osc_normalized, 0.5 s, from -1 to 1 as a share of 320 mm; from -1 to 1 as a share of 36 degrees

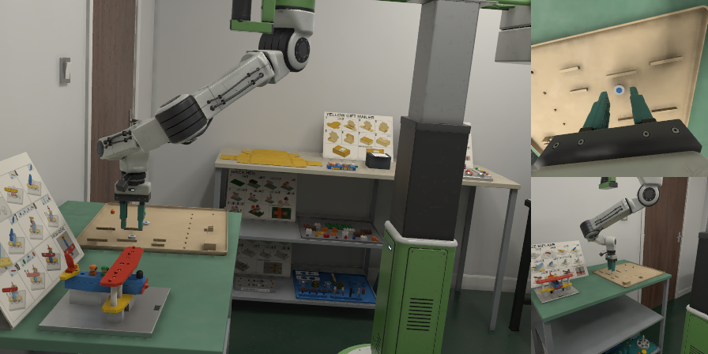R 726 -35 47, 0 0 -100, 100 6 0, 37. Base. Camera 383 1546 528, -2 -98 -20, -100 0 7

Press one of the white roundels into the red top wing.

[-0.001, -0.001, -0.083, 0.011, -0.006, 0.001, 0.99, 0.000, 0.000, 0.000]
